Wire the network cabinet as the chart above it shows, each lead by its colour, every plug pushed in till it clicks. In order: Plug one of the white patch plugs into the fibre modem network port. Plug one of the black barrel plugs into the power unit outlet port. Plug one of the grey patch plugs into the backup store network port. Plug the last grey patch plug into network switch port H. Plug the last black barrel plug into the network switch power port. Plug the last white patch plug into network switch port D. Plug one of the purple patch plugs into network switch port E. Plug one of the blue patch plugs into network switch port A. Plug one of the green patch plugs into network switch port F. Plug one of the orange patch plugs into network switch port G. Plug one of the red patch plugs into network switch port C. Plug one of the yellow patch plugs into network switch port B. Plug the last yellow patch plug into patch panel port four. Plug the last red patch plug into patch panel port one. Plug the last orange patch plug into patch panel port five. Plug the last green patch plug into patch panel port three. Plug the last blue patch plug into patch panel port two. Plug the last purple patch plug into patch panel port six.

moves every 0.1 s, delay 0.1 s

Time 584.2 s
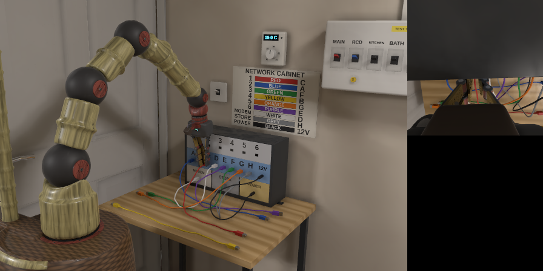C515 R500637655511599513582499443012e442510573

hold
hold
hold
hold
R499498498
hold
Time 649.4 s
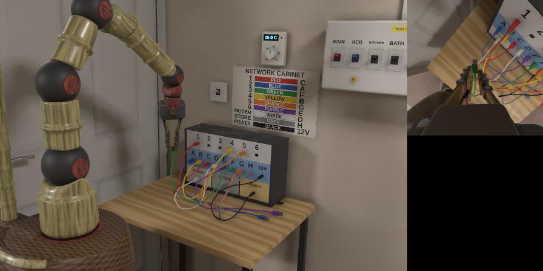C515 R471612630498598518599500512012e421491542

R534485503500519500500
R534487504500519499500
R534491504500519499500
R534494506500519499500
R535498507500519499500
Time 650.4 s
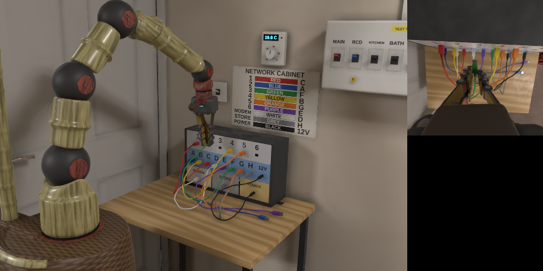C515 R505610638509598515585500448012e436497554

R509514508500505500500
R506510506
R503506503
R501501501501500499500
R500499500
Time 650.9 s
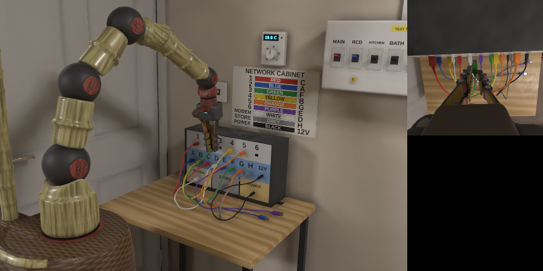C515 R509617641510598514582500442012e440501559

hold
hold
hold
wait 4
R499499499
hold
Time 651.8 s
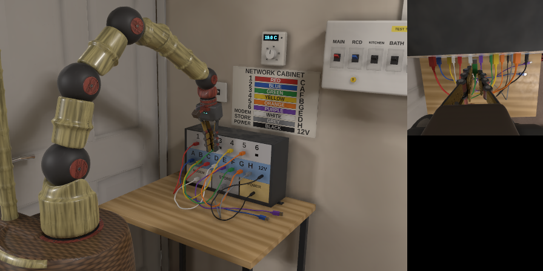C515 R509617642511598514582500442012e440501560

hold
hold
hold
hold
R501497500498500502500
R502497501496499503500
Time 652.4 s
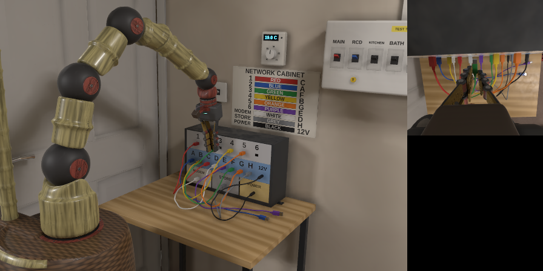C515 R509617642511598514582500442012e440501560

R503498503496499502500
R503499504
R502499503
R502497503
R503498504
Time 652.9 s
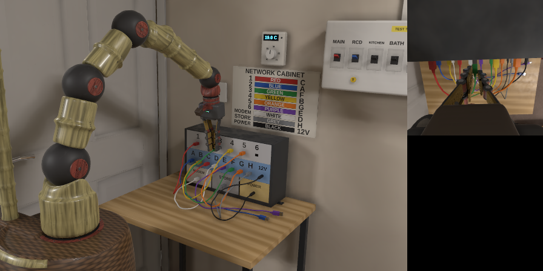C515 R510617644508599510582499443012e443503563

R504499505
R505499506
R506498508
R506498508
R507498510
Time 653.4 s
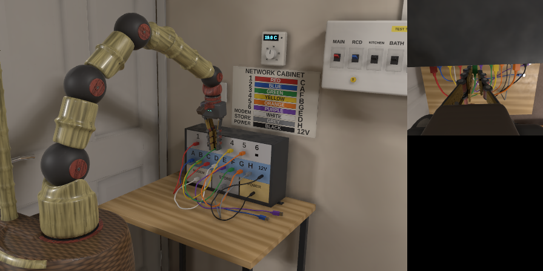C515 R512616646507599508582499443012e445505566

R507498509
hold
R503498503
R501498500
R499498499
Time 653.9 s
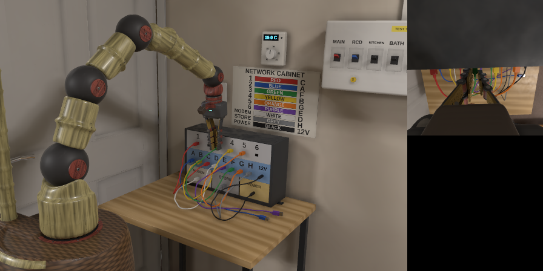C515 R512617647507599509582499443012e446507567

R498498497
hold
hold
hold
hold
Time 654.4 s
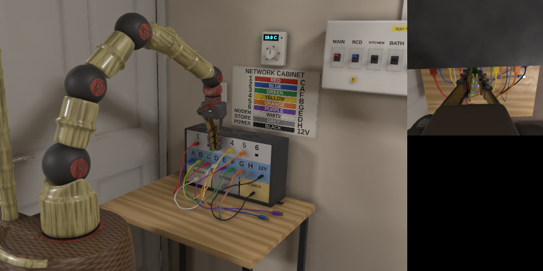C515 R512617647508599510582499443012e444505565

R499498498500500501510
hold
hold
hold
hold
